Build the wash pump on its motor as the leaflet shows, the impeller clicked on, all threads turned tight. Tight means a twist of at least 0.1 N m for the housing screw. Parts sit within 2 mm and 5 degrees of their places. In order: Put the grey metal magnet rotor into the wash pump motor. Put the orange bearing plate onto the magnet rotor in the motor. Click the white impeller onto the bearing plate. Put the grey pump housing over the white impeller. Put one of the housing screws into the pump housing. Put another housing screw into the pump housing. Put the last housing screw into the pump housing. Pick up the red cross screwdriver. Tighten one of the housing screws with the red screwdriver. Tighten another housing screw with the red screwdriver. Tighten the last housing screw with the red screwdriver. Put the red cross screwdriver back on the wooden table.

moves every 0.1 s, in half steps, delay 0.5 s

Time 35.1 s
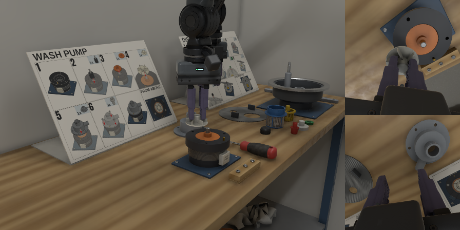C518 R530559510500600500411500454046e596455511 L519563443500600500600500508016e489464386

L500502500
hold
hold
L500502500
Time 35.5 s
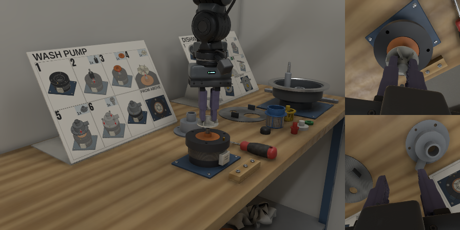C518 R530559510500600500411500454046e596455511 L523566447500600500600500508016e491467389

L500506500
L500508500
L500510500
L500514500
L500516500
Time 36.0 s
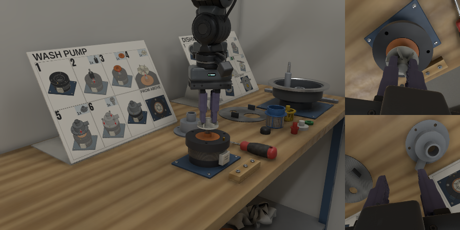C518 R530559510500600500411500454046e596455511 L524567447500600500600500508016e491468389

L500522500
L501528498
L501532498
L502522499
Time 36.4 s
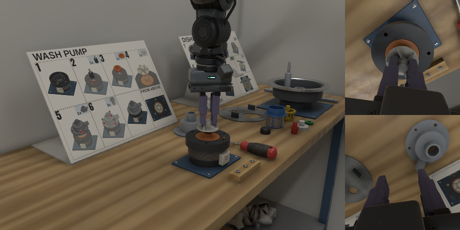C518 R530559510500600500411500454046e596455511 L524569447500600500600500507016e491469390

hold
hold
L501510498
L501504498
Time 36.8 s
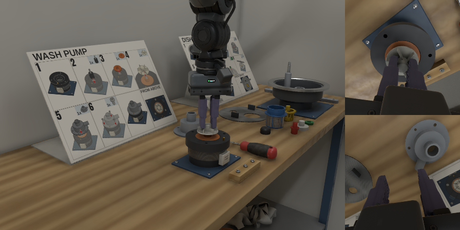C518 R530559510500600500411500454046e596455511 L523571447500600500600500507016e491470390

L502502499
hold
L500502500
hold
L500500500
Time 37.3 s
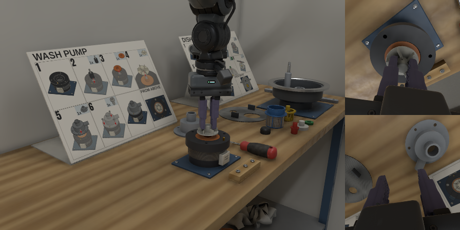C518 R530559510500600500411500454046e596455511 L523571447500600500600500507016e491470390

hold
hold
hold
L500500500500500500514
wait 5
R499500498
R485500490500498500500 L499482498
R467502478 L498460492500502500500
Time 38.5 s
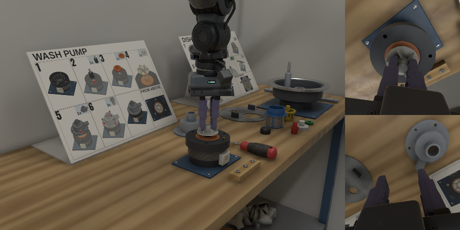C518 R530559510500600500411500454046e596455511 L523571447500600500600500507018e491470390

R453514466498496501500 L485448469500504500500
R447526461498496501500 L476446444500508500500e476440444
R455544467500496500500 L467456422500510500500e473438427
R467556478502496499500 L463466413500510500500e474458416
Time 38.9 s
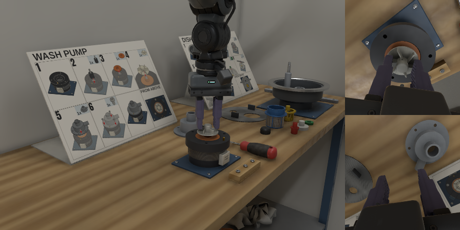C518 R530559510500600500411500453046e596455511 L524571447500600500600500507030e491470390

R485558490500496500500 L462478409498510499500
R495548495 L459484408498510499500
R500528500 L459490408500508500500
R500510500 L459494406500508500500e490496391
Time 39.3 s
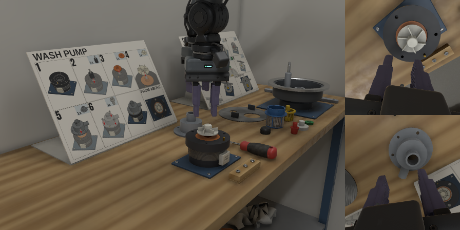C518 R518565502500600499413500451046e585461503 L519559436499600501600501502030e486459378

L461500407500510500500e500498396
L462506409500510500500e505506395
R500500500 L464514419498508501500e507514407
L471518433498508501500e508524427
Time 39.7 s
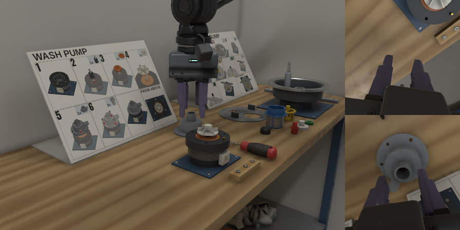C518 R516575501500600499414500449046e581467501 L511555419500600500600500496030e482456362

L482520457
R500500500 L490520478500502500500
L496512493
hold
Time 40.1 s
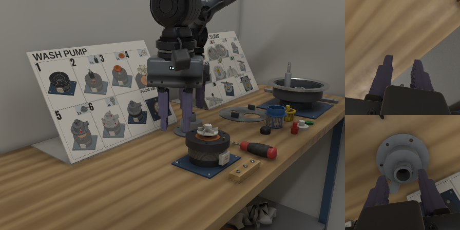C518 R516575501500600499414500449046e581468501 L501556396500600500599500488030e481457332

L500500500
hold
hold
R500510500
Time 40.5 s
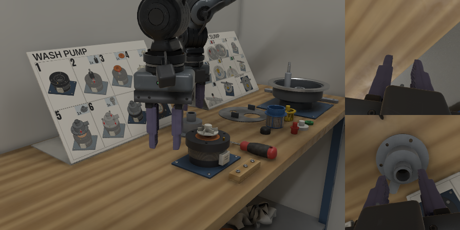C518 R516575501500600499414500449046e581468501 L499560390500600500599500485030e482460325

R499522498
R499534498e497534497
R500540500e499540496
R501534502
R500522500
